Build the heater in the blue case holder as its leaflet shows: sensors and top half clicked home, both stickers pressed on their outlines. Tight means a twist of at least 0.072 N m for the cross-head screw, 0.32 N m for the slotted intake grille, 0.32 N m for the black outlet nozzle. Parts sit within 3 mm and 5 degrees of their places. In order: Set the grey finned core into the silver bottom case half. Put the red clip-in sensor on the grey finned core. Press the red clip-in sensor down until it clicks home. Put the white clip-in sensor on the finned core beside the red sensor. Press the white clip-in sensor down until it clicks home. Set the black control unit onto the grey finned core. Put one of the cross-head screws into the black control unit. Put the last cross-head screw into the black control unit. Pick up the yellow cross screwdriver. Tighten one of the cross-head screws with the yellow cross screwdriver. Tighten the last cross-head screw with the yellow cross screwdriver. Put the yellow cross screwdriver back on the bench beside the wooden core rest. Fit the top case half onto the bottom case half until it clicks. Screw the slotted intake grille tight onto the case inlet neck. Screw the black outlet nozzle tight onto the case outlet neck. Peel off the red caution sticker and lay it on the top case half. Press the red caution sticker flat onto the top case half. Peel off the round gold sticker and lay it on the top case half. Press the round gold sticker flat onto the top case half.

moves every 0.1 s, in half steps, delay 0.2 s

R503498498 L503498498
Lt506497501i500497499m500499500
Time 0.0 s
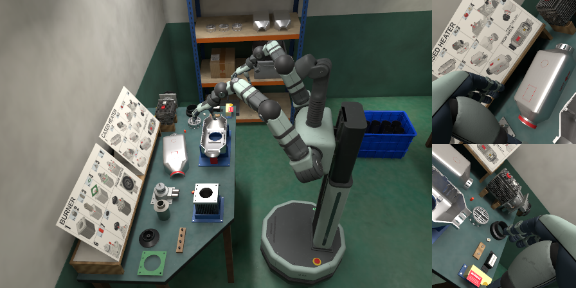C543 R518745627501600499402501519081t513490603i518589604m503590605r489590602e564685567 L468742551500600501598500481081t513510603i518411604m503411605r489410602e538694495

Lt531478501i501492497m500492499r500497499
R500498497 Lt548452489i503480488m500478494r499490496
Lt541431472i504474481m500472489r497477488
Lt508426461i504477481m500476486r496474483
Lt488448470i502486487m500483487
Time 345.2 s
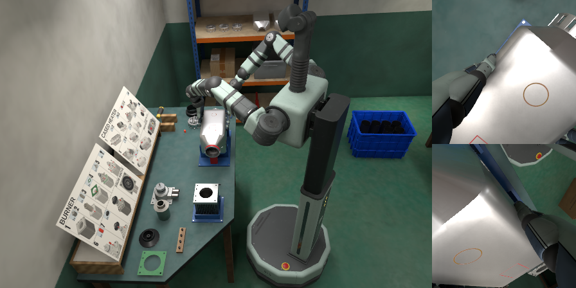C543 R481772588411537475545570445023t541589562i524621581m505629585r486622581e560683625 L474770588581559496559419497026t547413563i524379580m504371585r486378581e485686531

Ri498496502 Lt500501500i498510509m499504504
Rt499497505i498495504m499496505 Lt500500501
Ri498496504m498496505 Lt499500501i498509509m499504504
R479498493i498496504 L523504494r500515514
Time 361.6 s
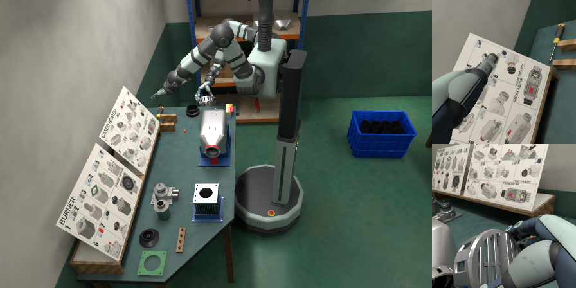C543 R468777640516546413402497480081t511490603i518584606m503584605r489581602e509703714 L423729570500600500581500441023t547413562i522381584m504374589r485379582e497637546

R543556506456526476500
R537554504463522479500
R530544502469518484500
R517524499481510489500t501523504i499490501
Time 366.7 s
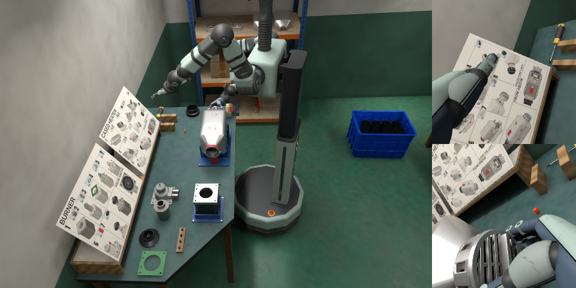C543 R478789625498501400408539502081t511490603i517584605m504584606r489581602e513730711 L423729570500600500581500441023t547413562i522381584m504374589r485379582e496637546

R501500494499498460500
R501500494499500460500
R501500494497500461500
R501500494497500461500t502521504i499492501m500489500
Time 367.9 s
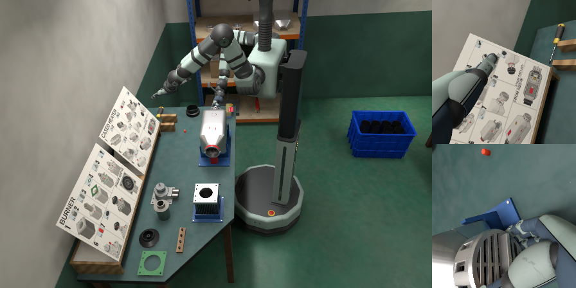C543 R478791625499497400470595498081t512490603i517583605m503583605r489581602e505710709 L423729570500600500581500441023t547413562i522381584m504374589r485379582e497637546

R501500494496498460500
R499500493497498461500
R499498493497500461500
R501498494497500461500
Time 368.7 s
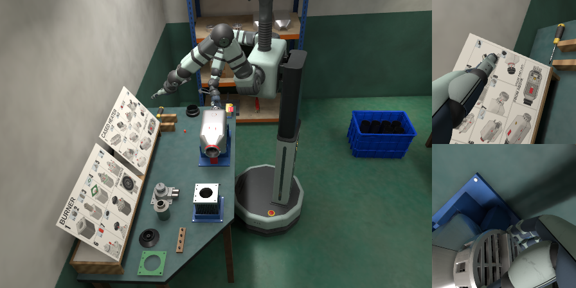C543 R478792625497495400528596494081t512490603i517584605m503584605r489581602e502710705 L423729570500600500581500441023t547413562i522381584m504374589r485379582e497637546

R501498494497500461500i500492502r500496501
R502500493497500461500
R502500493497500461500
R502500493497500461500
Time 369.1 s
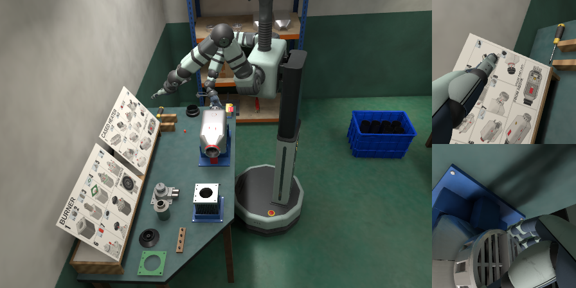C543 R478792625496494400554584493081t512491604i517584605m503584605r489581603e501714703 L423729570500600500581500441023t547413562i522381584m504374589r485379582e497637546

R502500493497500461500
R502498493496500460500
R502498493498502458500
R502498493499502460500
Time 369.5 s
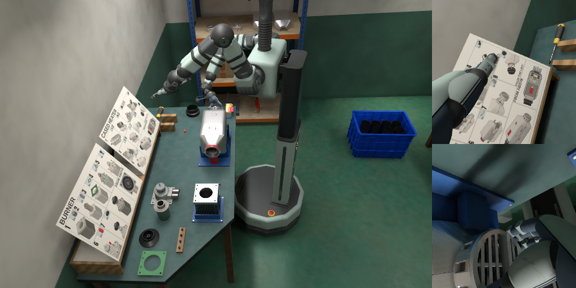C543 R479792625495494400576565492081t512491604i517584605m503584605r489581603e501720701 L423729570500600500581500441023t547413562i522381584m504374589r485379582e497637546

R502498493497500461500
R502500493497500461500
R502500493496500470500
R502498493499500486500
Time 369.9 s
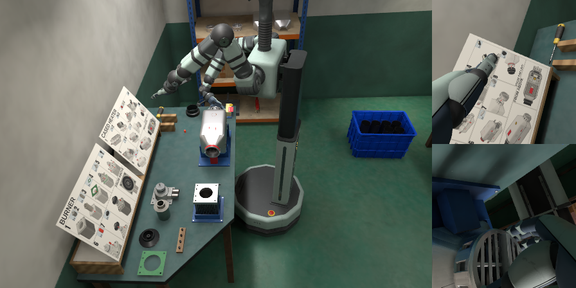C543 R479793625493495400591540492081t512491604i517584605m503584605r489581603e502727699 L423729570500600500581500441023t547413562i522381584m504374589r485379582e497637546

R501498494
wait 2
R502498499
R502498503
hold
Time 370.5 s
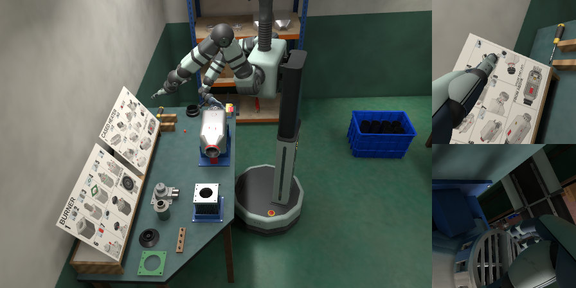C543 R479793625493494400593535492081t512491604i518584605m503584605r489581603e502728699 L423729570500600500581500441023t547413562i522381584m504374589r485379582e497637546

hold
Rt499520503r501497500
hold
R501500502
hold
R501498504
R501498507
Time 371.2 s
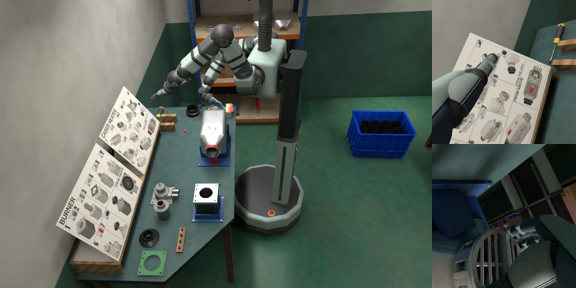C543 R479793625493494400593535492080t512491604i518584605m503584605r489581602e502728699 L423729569500600500581500441023t547413562i522381584m504374589r485379582e497637546

R502500509
hold
hold
hold
R502498503
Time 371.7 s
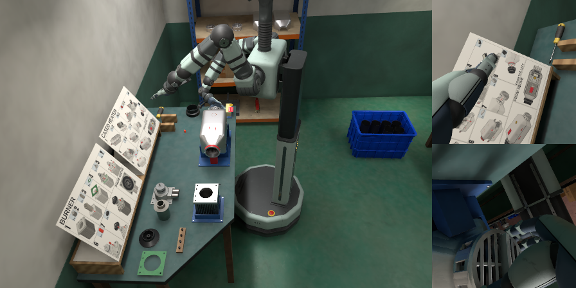C543 R479793625493494400593535492080t512491604i518584605m503584605r489581602e502728699 L423729569500600500581500441023t547413562i522381584m504374589r485379582e496637546

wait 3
Rt499511503i499495501m501493501r500498500
R502500503t500502500i500499500m500499500r500499500
Rt500499500i500501500m500501500r500501500
hold
Ri500501500m500501500r500501500
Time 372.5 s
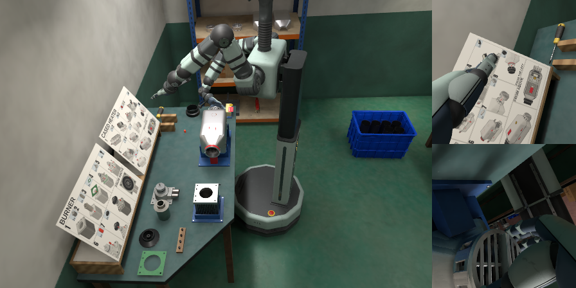C543 R479793625493495400593535492081t512489603i518585605m503585606r489582602e502728699 L423729569500600500581500441023t547413562i522381584m504374589r485379582e497637546

Rt501500500m500501500r500502500
Rt500497499i500503499m500504500r500504500
R503498500t500494497i500507497m500507498r500511498
Rt500493496i500510495m500510496r500513496
Ri500507496
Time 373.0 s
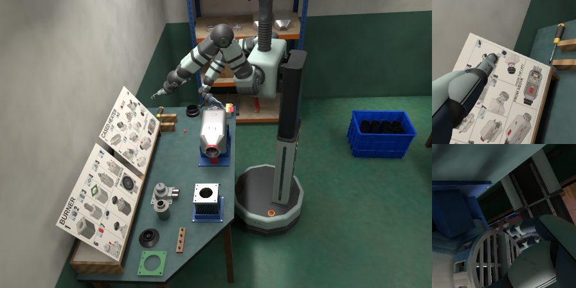C543 R479793625493495400593535492081t513487602i518588605m503588606r489585602e502728699 L423729570500600500581500441023t547413562i522381584m504374589r485379582e497637546

hold
Rr501502499
hold
hold
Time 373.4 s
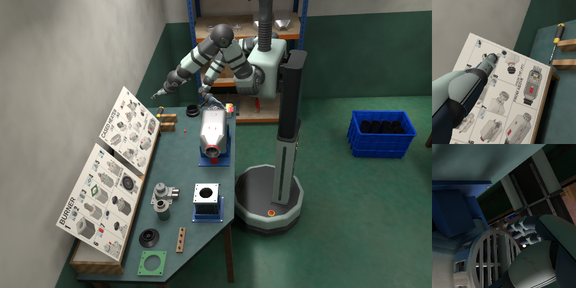C543 R479793625493495400593535492081t513482600i518596600m503597602r489597599e502728699 L423729569500600500581500441023t547413562i522381584m504374589r485379582e497637546

R501498502500500516500m500500499
R498498504504500553500
R495498504506502585500
R495496504506502597500
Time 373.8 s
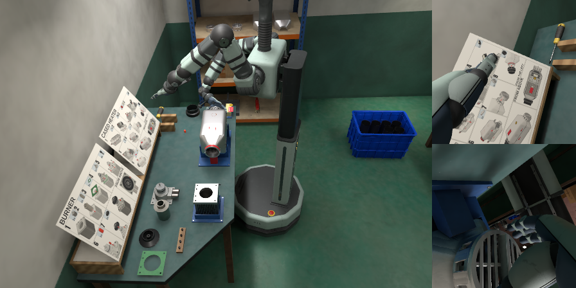C543 R479793625494494400590543492081t513481599i518597600m503597601r490598598e501724700 L423729569500600500581500441023t547413562i522381584m504374589r485379582e497637546

R497494502505500600500t500501500
R497494500505500600500
R499494498505500600500
R498494501506500597500
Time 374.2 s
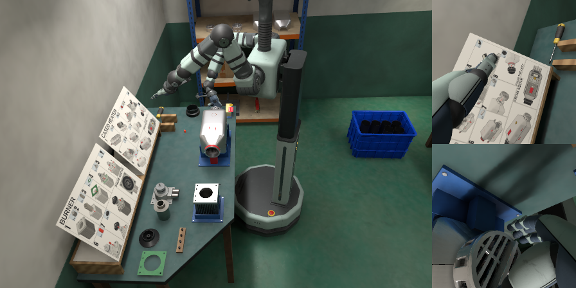C543 R478792626497494400538592494081t513482599i518597600m503597601r490598598e502710705 L423729569500600500581500441023t547413562i522381584m504374589r485379582e497637546

R498492501506502597500
R503494500505502600500
R504494499505500600500
R504494499507500599500
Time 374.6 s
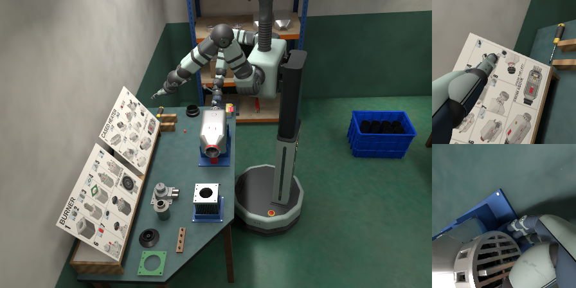C543 R477790625499497400466594497081t513483599i518597600m503597601r490598598e506712710 L423729569500600500581500441023t547413562i522381584m504374589r485379582e497637546

R504494499505502600500
R507496499505502600500
R509496498506500585500
R506498498502500547500
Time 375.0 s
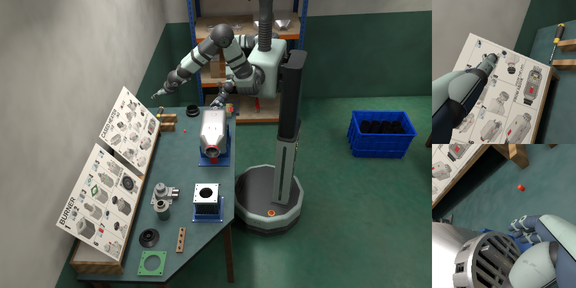C543 R477790625499501400411546501081t513483599i518597600m503597601r490598598e512730711 L423729570500600500581500441023t547413562i522381584m504374589r485379582e496637546

hold
R502498499
hold
Rt500501502i500497502m500498502r500496502
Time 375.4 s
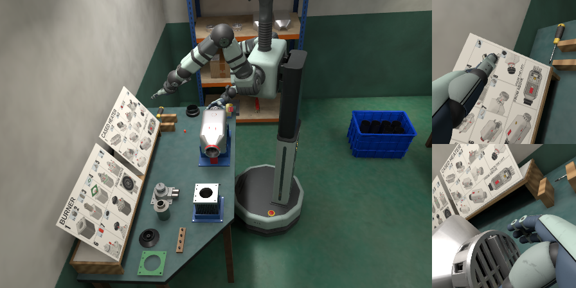C543 R478789625498502400402518502081t513483599i518597600m503597601r490598598e514735709 L423729570500600500581500441023t547413562i522381584m504374589r485379582e496637546

Rt500504503i500495503m500496503r500494503
Ri500494504m500495503r500494503
Rt500506503i500494503m500495503r500495502
Rt500507503i500493503m500495502r500495501
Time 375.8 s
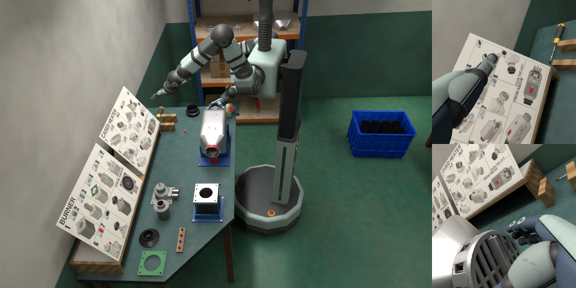C543 R478789625498502400402518502081t513485601i518593603m503593603r490592601e514735709 L423729570500600500581500441023t547413562i522381584m504374589r485379582e496637546

Ri500494502m500495501r500495501
Rt500501500i500495501m500495500r499495500
Ri500496500m500495500r499495500
Ri500501500m500495500r500495500
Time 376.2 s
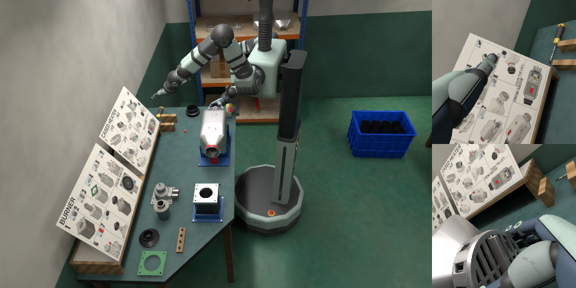C543 R478789625498502400402518502081t513489603i518585606m503587605r490586602e514735709 L423729570500600500581500441023t547413562i522381584m504374589r485379582e496637546

Rm500495500r500495500
Rt500507502i500499500m500499500r500496500
Rt500518503i500492501m500498500
Rt500527504i499488502m500495501r500497500
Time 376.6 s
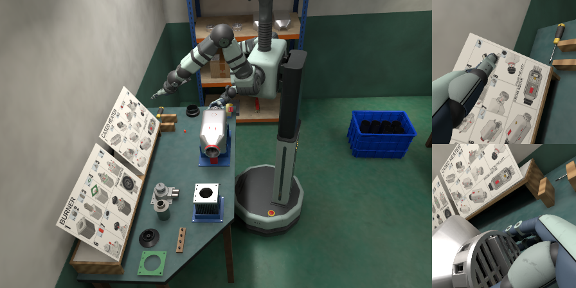C543 R478789625498502400402518502081t513488603i518585606m503584605r489580602e514735709 L423729569500600500581500441023t547413562i522381584m504374589r485379582e496637546

Rt500531503i499487502m500492501r500496500
Rt500529503m500491501r501495501
Rt499528502i500486501m500491500
hold
hold
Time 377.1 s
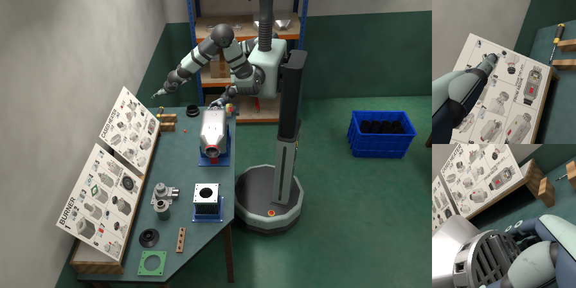C543 R478789625498501400402518502079t514492604i518582606m503584605r489580602e514735709 L423729570500600500581500441023t547413562i522381584m504374589r485379582e496637546

hold
R500500500501500482500
R499500498499500463500
R497502500497500454500
R498502501498500453500
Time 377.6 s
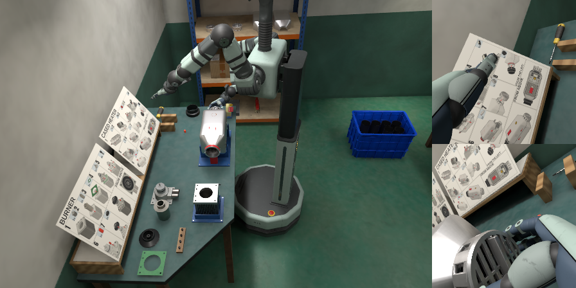C543 R478789625499501400405531501079t513491604i518582606m504584605r490580602e513731710 L423729570500600500581500441023t547413562i522381584m504374589r485379582e496637546

R500502500498502453500
R500502500498502453500
R500502500498500453500
R500502500498500453500
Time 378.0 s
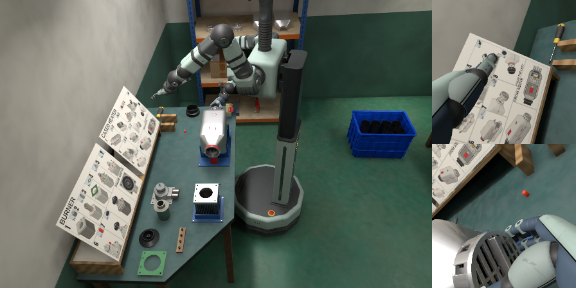C543 R478790625499500400421562501079t512491603i518581606m504584605r490580602e510722712 L423729569500600500581500441023t547413562i522381584m504374589r485379582e496637546

R500502500497500454500
R500502500497500454500
R500502500498500453500
R500502500498500453500
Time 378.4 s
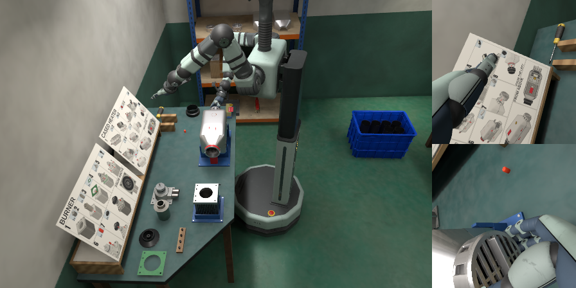C543 R477790625499498400447585498079t512491603i518581606m504584605r490580602e507714710 L423729570500600500581500441023t547413562i522381584m504374589r485379582e496637546

R500502500497500454500t502528502r500496500
R502502499498500456500
R502502499500500454500
R502502499498500453500
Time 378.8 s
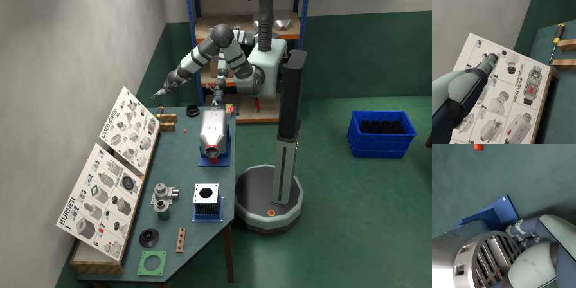C543 R477791625498496400479598497079t512491603i518582606m504584605r489581602e504709708 L423729569500600500581500441023t547413562i522381584m504374589r485379582e496637546

R502502499497500454500
R502500499497500454500
R503500500497500454500
R503500500497500454500
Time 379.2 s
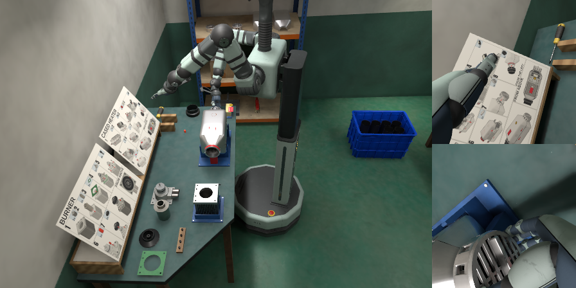C543 R477792625497495400514599495078t512492604i518582605m503584605r489581602e502709706 L423729570500600500581500441023t547413562i522381584m504374589r485379582e496637546

R503500500497498454500
R504500499497498454500t503526503i499487502r501494501
R504500499498500453500
R506500498497500454500t506526503i498486502m499490501r500494501
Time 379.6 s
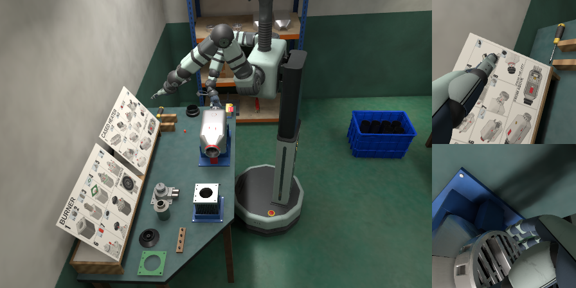C543 R478792625496494400547588493079t510492604i519582605m504585605r490582602e501712703 L423729569500600500581500441023t547413562i522381584m504374589r485379582e497637546

R503498500499500508500
Rt509526503
hold
Rt499526502r501496500
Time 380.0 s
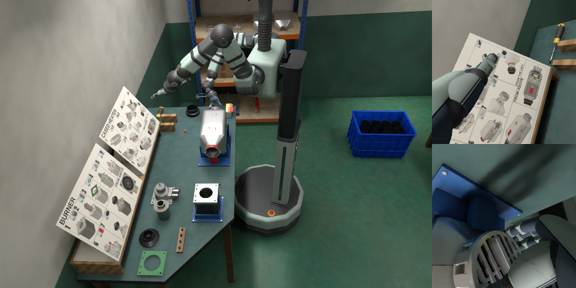C543 R478792625496494400551585493079t516492604i517583606m503584606r489580603e501713703 L423729570500600500581500441023t547413562i522381584m504374589r485379582e497637546

hold
R500500500502500499500
R500500500501500492500t497525502
R500500500499500480500
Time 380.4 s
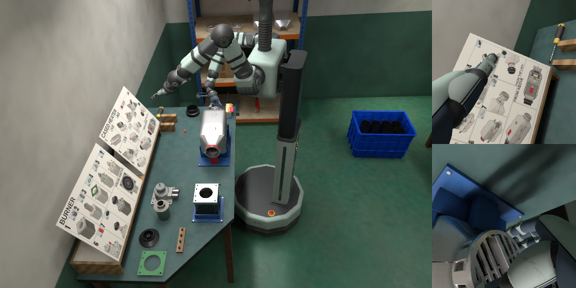C543 R478792625496494400552585493078t516492604i517583606m503584606r489580602e501713703 L423729570500600500581500441023t547413562i522381584m504374589r485379582e496637546

R503500500499500476500
R504498499499498476500
R504498499499498483500t506525503m499490500
R506496501499500493500
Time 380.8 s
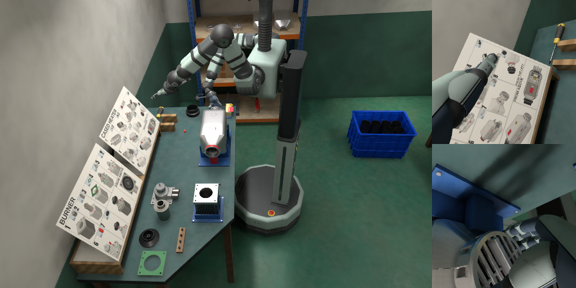C543 R478793625495494400564576493078t508493603i519582606m504585606r490582602e501716702 L423729569500600500581500441023t547413562i522381584m504374589r485379582e497637546

Rt510525503
hold
Rt507519503i498490501m498492500r500495501
Rt501506501i499497500m499497500r500499500
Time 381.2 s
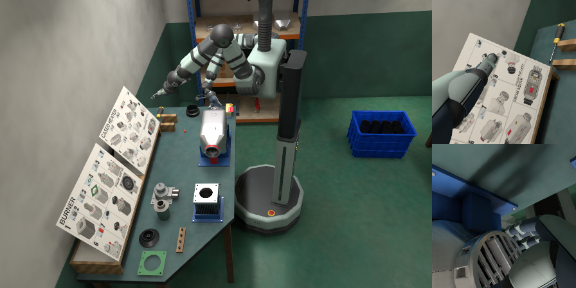C543 R478793625495495400565575493079t510492604i519582606m505585605r490582602e501716702 L423729569500600500581500441023t547413562i522381584m504374589r485379582e497637546

Rt499500500i500501500m500501500r500501500
R503498500t499499500
Rm500501500r500501500
Rt499500500i499500500r500501500
Rt500498499i500502500m500503500r500503500
